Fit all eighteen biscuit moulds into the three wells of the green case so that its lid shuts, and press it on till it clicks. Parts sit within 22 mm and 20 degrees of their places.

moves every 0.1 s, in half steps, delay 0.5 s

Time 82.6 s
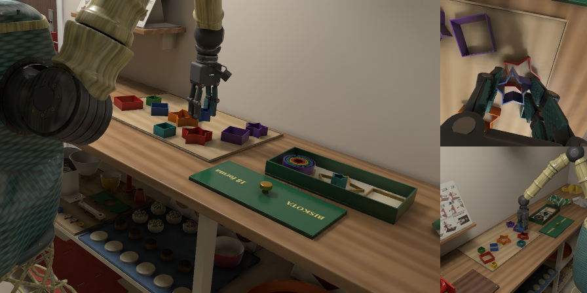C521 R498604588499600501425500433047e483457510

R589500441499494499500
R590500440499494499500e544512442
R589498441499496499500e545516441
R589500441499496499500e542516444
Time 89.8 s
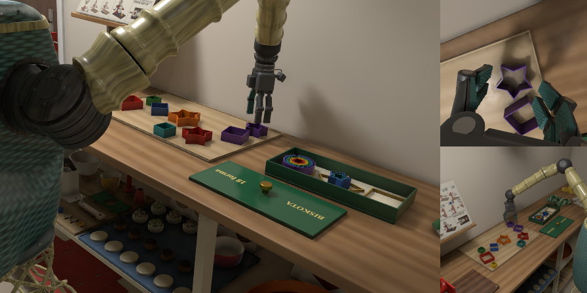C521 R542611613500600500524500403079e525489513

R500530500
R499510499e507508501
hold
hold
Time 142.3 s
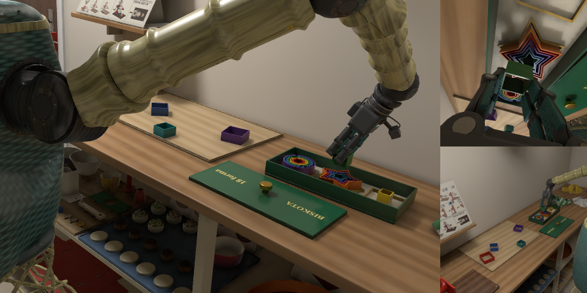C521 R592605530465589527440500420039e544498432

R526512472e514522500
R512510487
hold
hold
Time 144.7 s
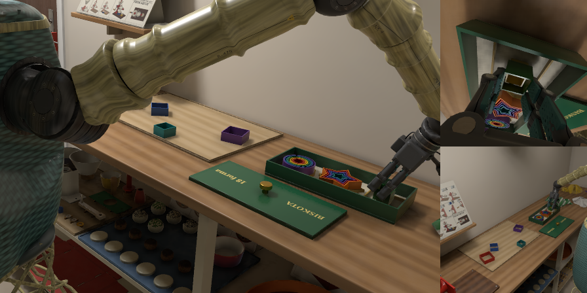C521 R614618510466590527439501421039e546499444

hold
hold
R496496502
hold
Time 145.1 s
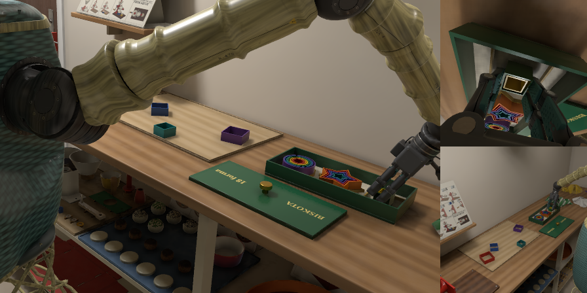C521 R614620509465590527439500421050e547500444

hold
R493460502
R492430503e484478493
R478432512497500497500e480472501
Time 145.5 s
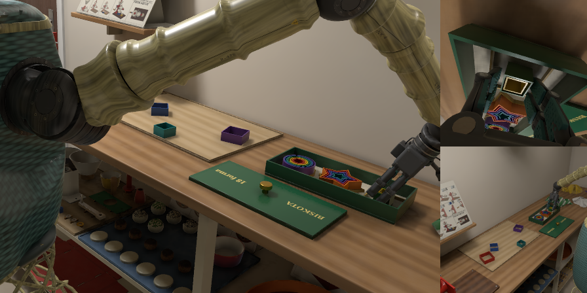C521 R614620509465590527439501421051e547500444

R457458522496500496512e478466520
R433476541494500494500e475462532
R415486552494502494500
R404490555494502494500
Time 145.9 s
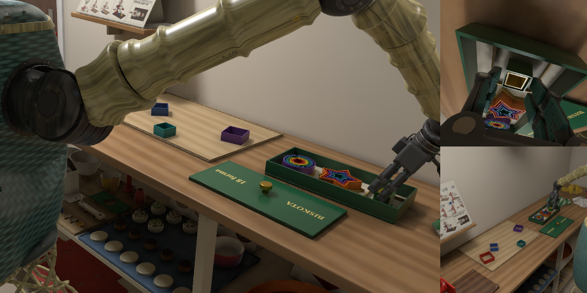C521 R614615510466590527439501421051e546497444

R404490555496502493500
R407492555496502493500e478474526
R409496552496500496500e480478527
R414500550496500496500e477478533
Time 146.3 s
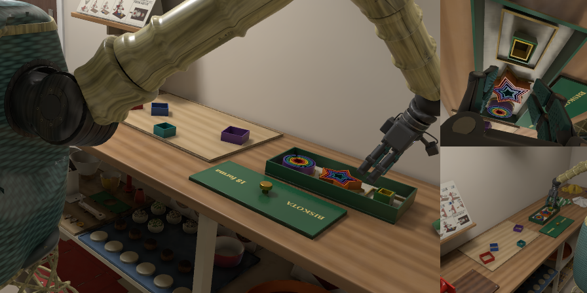C521 R605608515468592525439500421064e537485448

R418504549496502496500e470474538
R422506544496502496500e463470542
R418504546496502496500
R407498552496502496500
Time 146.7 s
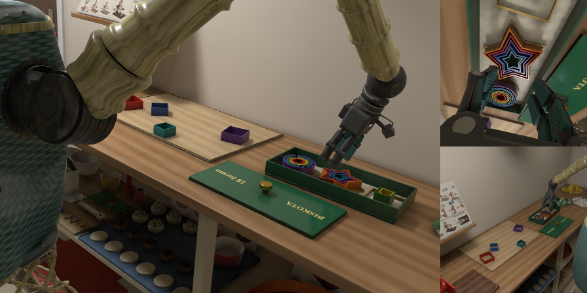C521 R584605527474594522437501422063e527473456

R401494555496502493500
R402496554496500493500
R405498553496500496500e448476555
R414502550496502496500e446478554
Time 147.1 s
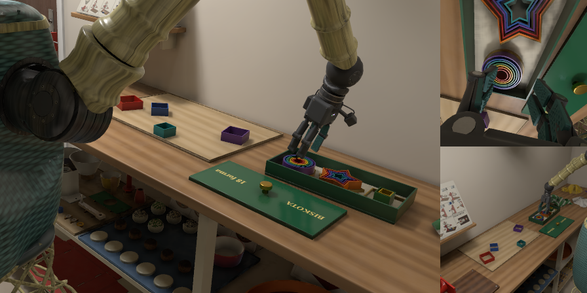C521 R565606538478596518437500423063e519467465

R414502550496502496500
R405498553496502496500
R404496555494502494500
R407500552496502493500
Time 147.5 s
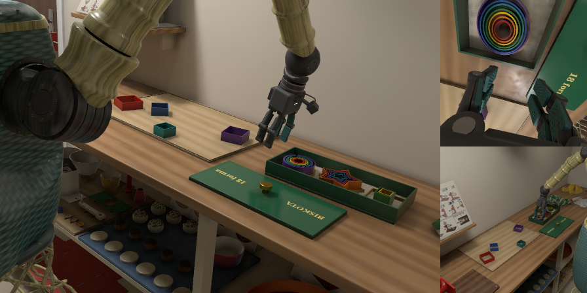C521 R544605550483597515436500423063e506459478

R409502552497500494500e431490553
R408502553496500496500
R408502553496502496500
R407504552496502496500
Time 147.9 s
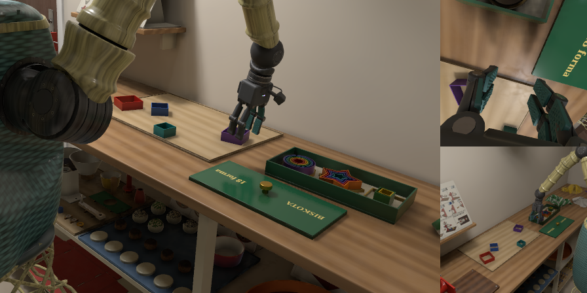C521 R525606561487599511435500424063e493454491

R407506552496502496500
R408506553496502496500
R408508553496500496500e419510545
R411508550496500496500e422512542
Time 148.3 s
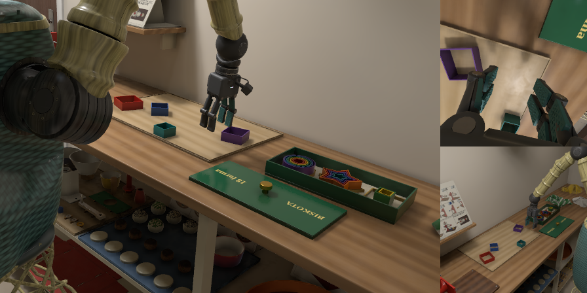C521 R505606572492599507434500425063e475452505

R419508545496502496500e423516537
R436512536497502497500e439516533
R457516525497500497500e461516526
R479512513
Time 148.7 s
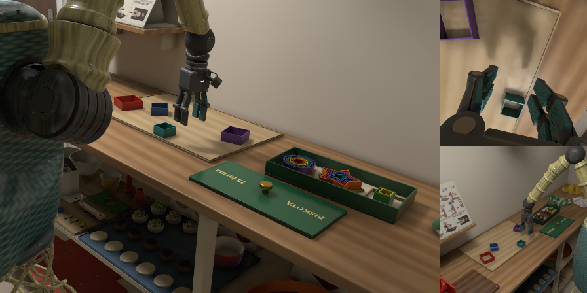C521 R483608585497600503433500426063e451453520

hold
hold
hold
hold
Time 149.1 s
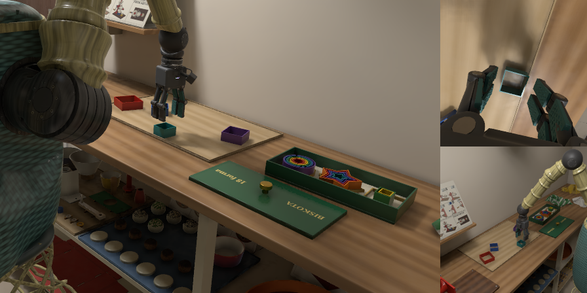C521 R470610592500600500432500426063e439456526

hold
R503500500
R504502498
hold
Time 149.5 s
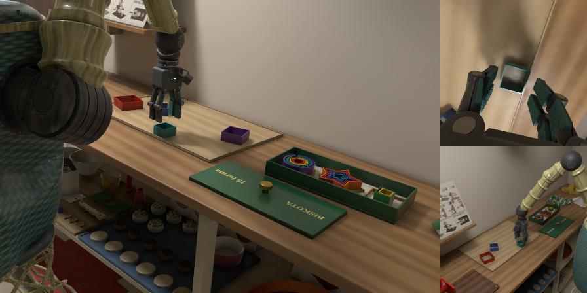C521 R468611593500600500432500426063e437457528

hold
R500498500
hold
R500508500
R500534497500502500500
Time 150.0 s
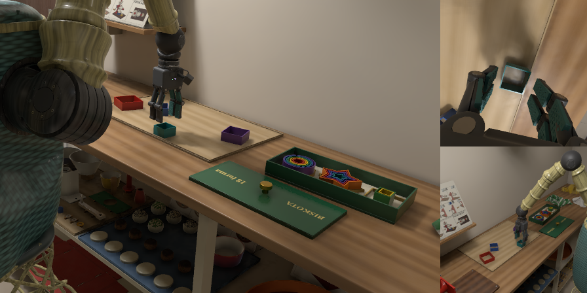C521 R469611593500600500432500426063e437457529

R498554496
R500546497
R501526499
R499508499
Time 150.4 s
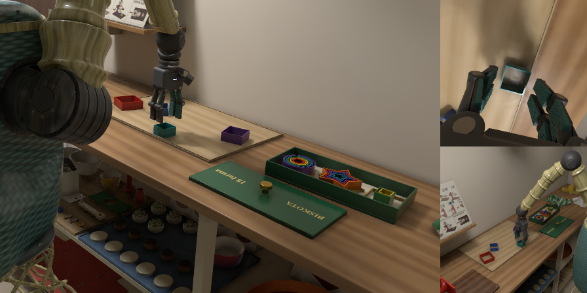C521 R469611593500600500432500426063e437458529

hold
hold
R500500500501500499482
hold
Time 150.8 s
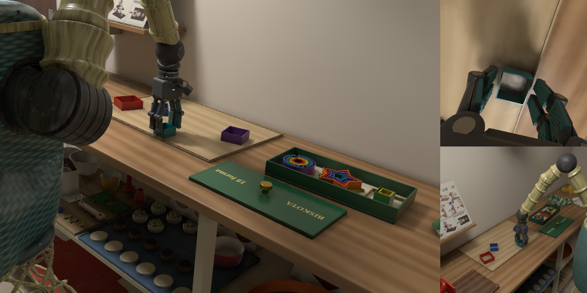C521 R469621593500600500432499427063e440462535

R499500499500500500500
R500500500
hold
R500500500500500500493
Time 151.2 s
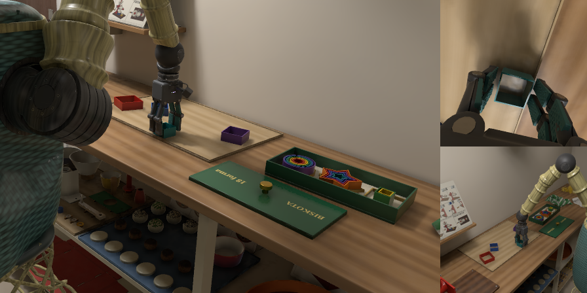C521 R469621593500600500432500427063e440462535

R500500500500500500504
hold
hold
hold
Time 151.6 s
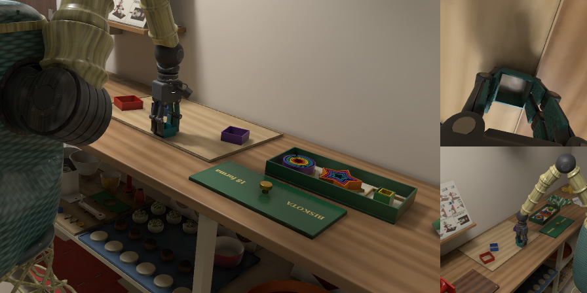C521 R469621592500600500432500427049e440462535

hold
R499482499
R499464499
R499448499
R501442499
R518452492
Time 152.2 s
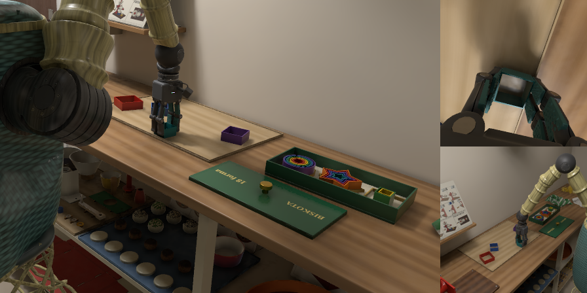C521 R469621592500600500432500427049e440462535

R538468478
R563482463500498500500
R581490455e563486471
R591492448500498500500e570488470
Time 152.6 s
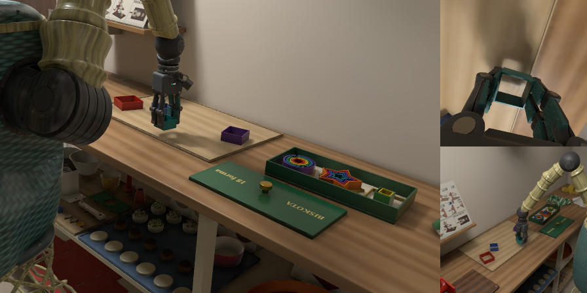C521 R469611592500600500432501427049e436457528

R593494445e563490471
R592494447499498499500e559494473
R593494448
R595496447499498499500
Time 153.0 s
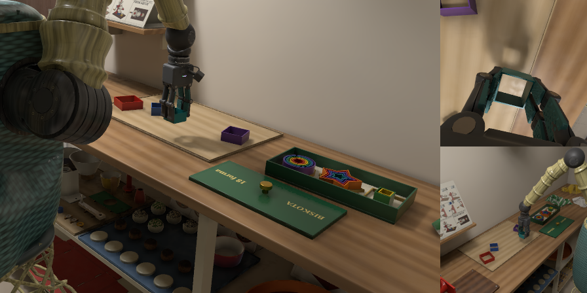C521 R479606587500600501432501426049e440454523

R595496447
R595498447500498497500
R593498448
R593498448499498499500e560506466
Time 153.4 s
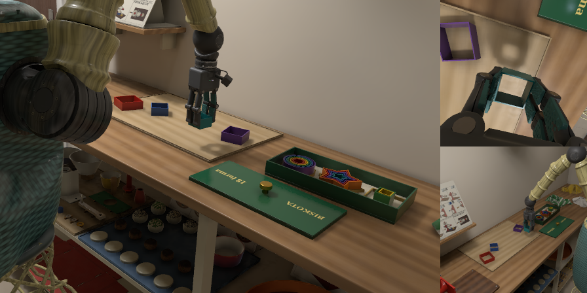C521 R499605575499600501434500425049e456452516

R595498447499498499500e563508463
R595500447
R593500448500498497500
R592500447
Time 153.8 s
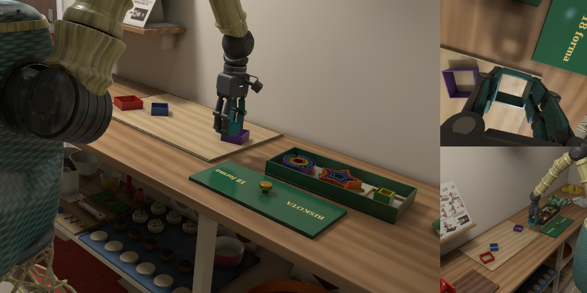C521 R519605563500600501435500424049e469451509

R595498447499498499500
R595500447e558516462
R595500447499498499500e560518460
R593502445e554520463
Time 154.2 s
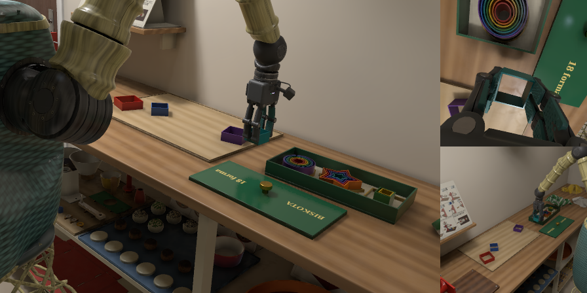C521 R539605552499600501435500424049e483453501

R595502447501498499500e551522466
R593502448e550524468
R592502447499498499500e551526466
R592504447e551530466
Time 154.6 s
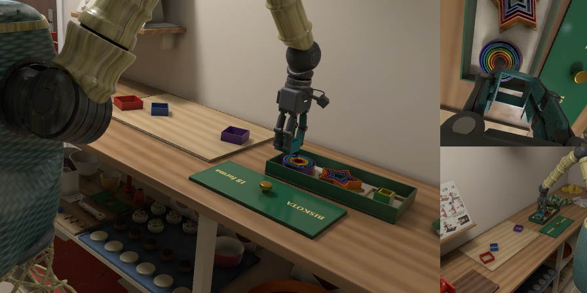C521 R562605539499600500437500422049e499457491

R592506449
R593508448500498497500
R592508447
R584508450
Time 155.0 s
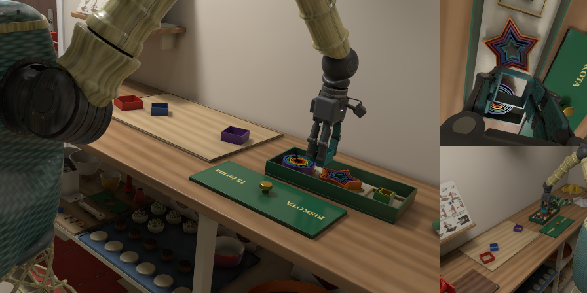C521 R580605529499600501438500422049e507461484

R574508457500498500500e544536471
R554512469e536530476
R533514482e524522489
R515508493e510510498
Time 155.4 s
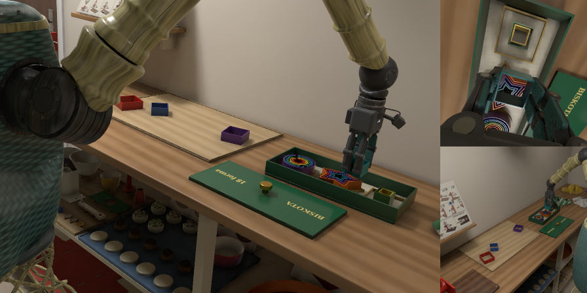C521 R603607516500600500439500421049e522470475

Re503502500
hold
hold
R497500500
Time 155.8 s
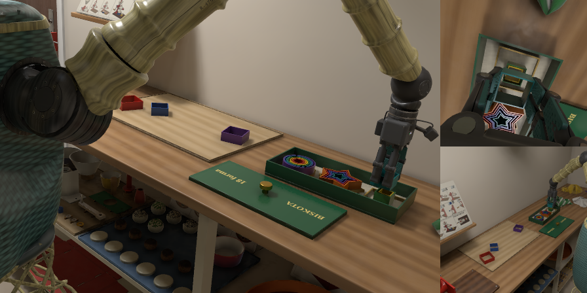C521 R615610509499600501440500420049e529476471

hold
hold
R497500500
hold
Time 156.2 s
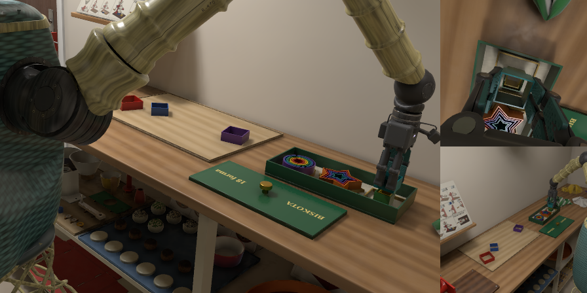C521 R616610508500600500440500420049e530477471

hold
hold
R500500500
R500508500
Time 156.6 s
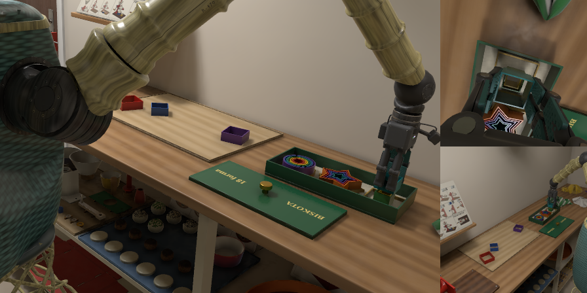C521 R616611508500600500440500420049e530477471

R500524500500498500500
R500536500
R500538500
R500532500
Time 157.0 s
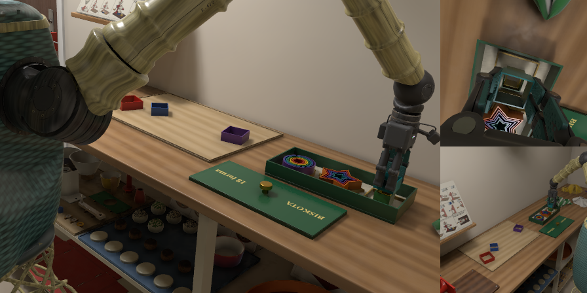C521 R616611508500600500440500420049e530477471

R497524500
R497514500
R499508501
R499504501500500500512
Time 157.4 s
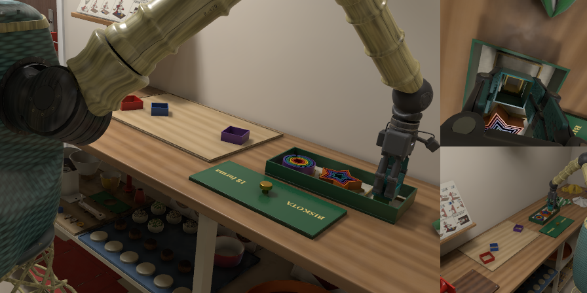C521 R616616508499600500440500420049e532480471

hold
R500504500
hold
hold
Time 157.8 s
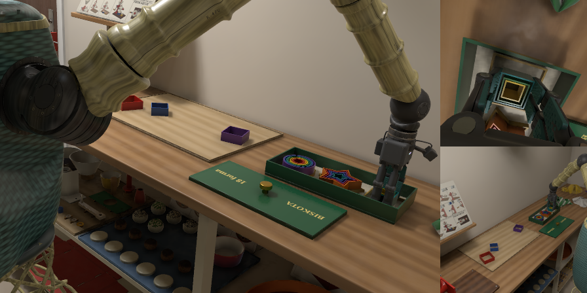C521 R616621508500600500440500420049e535482473

hold
hold
hold
hold
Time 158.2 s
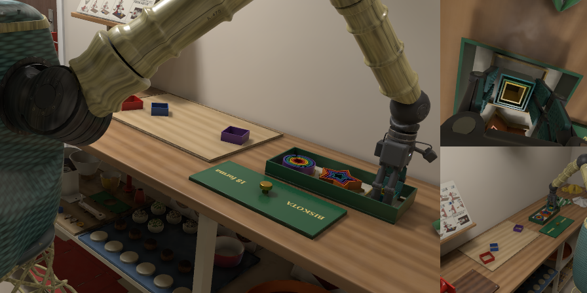C521 R616622508499600500440500420062e535483473

hold
R496496502
R496494502
hold
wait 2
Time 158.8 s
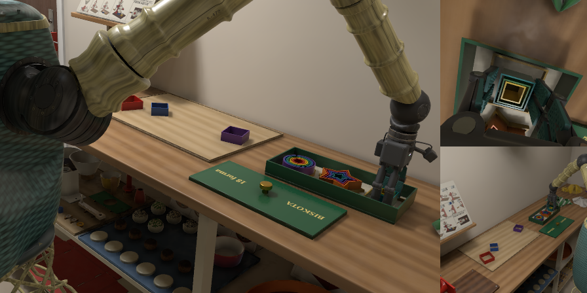C521 R616622508500600500440500420061e535483473

R500466500
R496436502e474470487
R481436515500504497500e467464497
R463462528499508499512
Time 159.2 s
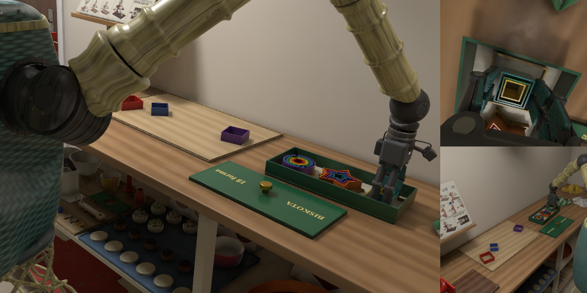C521 R616621508500600500440500420062e535482473

R443480548500510500500
R427490563500510500500
R420490570500510500500
R418492571499510501500
